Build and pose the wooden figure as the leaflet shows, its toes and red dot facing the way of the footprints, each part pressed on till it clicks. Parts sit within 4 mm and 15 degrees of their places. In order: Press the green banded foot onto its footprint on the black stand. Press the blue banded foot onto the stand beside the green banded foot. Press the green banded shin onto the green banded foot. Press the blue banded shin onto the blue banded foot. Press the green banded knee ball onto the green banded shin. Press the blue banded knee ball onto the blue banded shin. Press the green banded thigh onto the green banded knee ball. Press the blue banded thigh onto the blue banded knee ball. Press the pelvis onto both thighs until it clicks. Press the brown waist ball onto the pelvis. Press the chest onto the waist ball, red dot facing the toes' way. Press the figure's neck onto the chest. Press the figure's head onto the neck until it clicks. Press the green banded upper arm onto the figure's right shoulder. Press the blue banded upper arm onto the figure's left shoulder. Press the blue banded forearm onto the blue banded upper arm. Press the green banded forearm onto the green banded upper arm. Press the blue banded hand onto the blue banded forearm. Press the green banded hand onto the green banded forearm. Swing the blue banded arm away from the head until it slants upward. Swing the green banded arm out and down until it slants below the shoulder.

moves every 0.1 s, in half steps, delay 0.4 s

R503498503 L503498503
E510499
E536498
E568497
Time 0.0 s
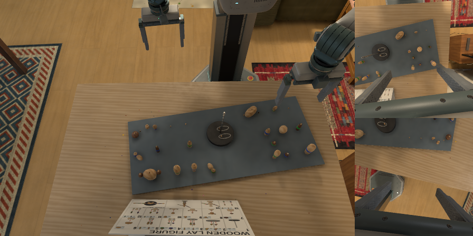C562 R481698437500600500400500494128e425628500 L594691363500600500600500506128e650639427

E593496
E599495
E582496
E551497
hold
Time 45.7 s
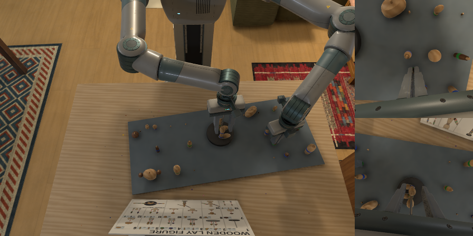C562 R537744363502598483401499487044e456671405 L593764358499600500595501531005e640668425

R393498436518508502500 L429428547
R389502437516508502500 L414430555502496500500e475456489
R389508439516508502500 L403436560
R391516441 L397446559502496500500
R396520444506502501500 L394454559
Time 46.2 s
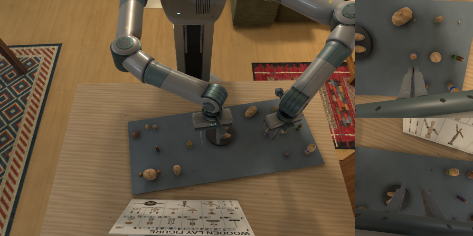C562 R521739347501599490401500489044e452670405 L588754362500600499595500531005e640663426

R411524452 L390462556502496500500
R430526463 L386470552e434474463
R456526478 L384476541500496502500e425476460
R475524489 L385480529500496502500
L397482513500494502500
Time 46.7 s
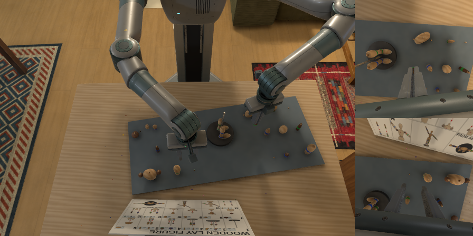C562 R499741334500600500400500494044e451673405 L568742373500600500594500534005e634654423

L414484497
R497500504 L440490484500496500500
L460496481
L479504487
L491510493
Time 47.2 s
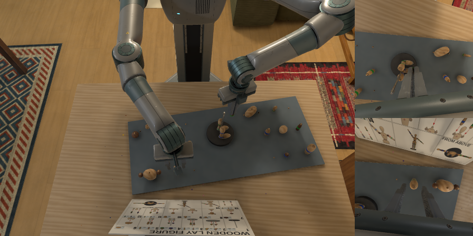C562 R489747328500600501400500494044e452676405 L545737380500600500593500537005e620648415

L496510497
hold
hold
hold
hold
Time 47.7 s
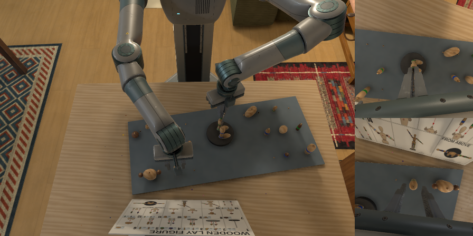C562 R489747328500600500400500494044e452676405 L536736377500600500592500538005e612649412

hold
R499498506
R499498508
hold
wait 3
L499500504
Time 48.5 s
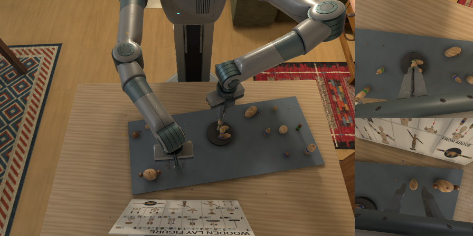C562 R489747328500600500400500494044e452676405 L536737377500600500592500538005e611649411

L499502504
L499508504
L499510504
L497512504
L498514502
L498516502
L500518502
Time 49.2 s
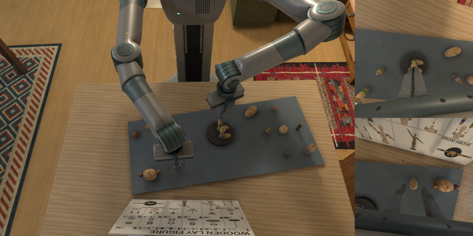C562 R489747328500600500400500494044e451676405 L536738377500600500592500538005e612650411

L499520504
L500524502
L500524502
L500520502e495510495
L499506504e494502497
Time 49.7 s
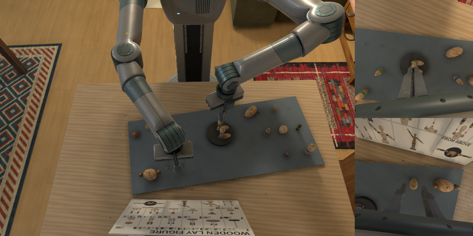C562 R489747329500600500400500494044e451676405 L536740377500600500592500538005e611651411

L499494504e496496499
L499492504e498498500
hold
hold
hold
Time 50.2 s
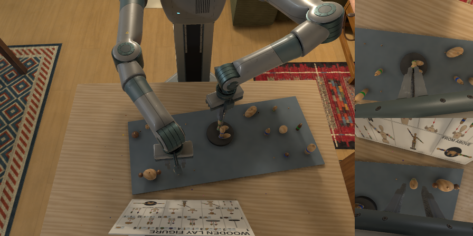C562 R489747329500600500400500494044e452676405 L536741377500600500592500538005e611651411

hold
hold
L499498504
R499498506
hold
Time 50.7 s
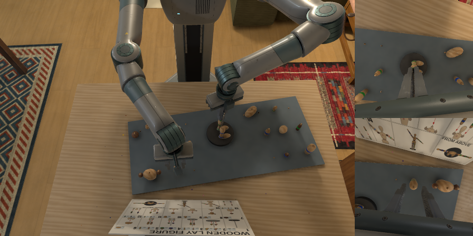C562 R489747328500600500400500494044e451676405 L536741377500600500592500538005e611651411

hold
L500498502500500500500
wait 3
L497498504500500500522
hold
hold
L500490502
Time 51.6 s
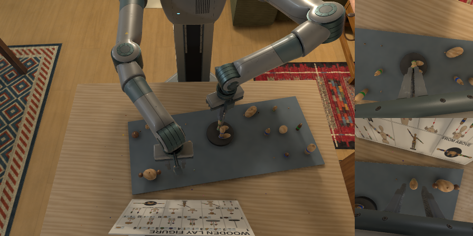C562 R489747328500600500400500494044e451676405 L536741377500600500592500538005e611651411

L498476498
L499466490500496500500
L501466480500490500500
L506472471500482500500
L511478463500474500500
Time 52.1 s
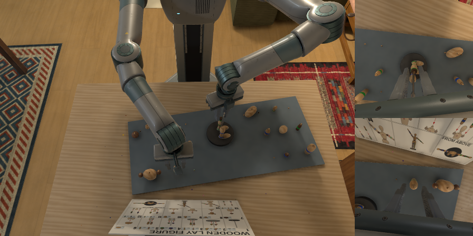C562 R489747328500600500400500494044e451676405 L536740377500600500592500538027e611651411

L522480458500466500500
L530480456500464500500
L544480453500460500500
L561480447500458500500
L580484442498454500500e523500509
